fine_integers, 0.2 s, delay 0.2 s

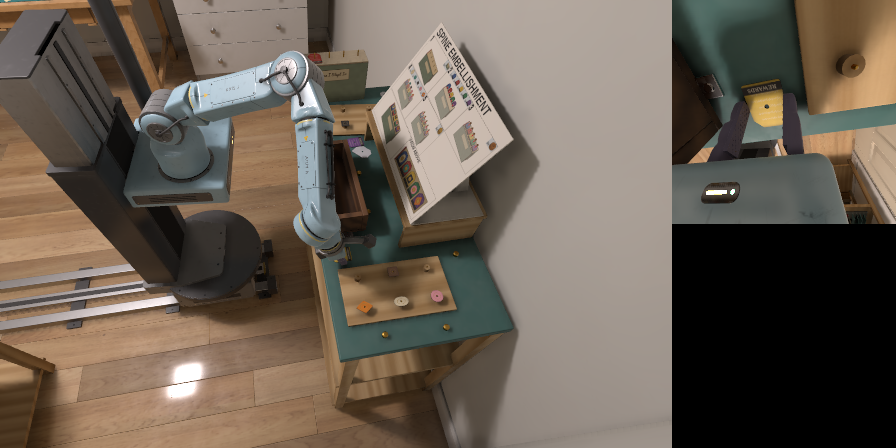R 504 -382 814, 34 2 -94, 7 -100 0, 41. Base. Camera 413 -837 1670, 8 55 -83, 99 -9 4
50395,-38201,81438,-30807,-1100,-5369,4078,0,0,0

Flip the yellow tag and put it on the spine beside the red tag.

50391,-38270,86221,-30880,-559,-5395,3523,-25,-2,-1
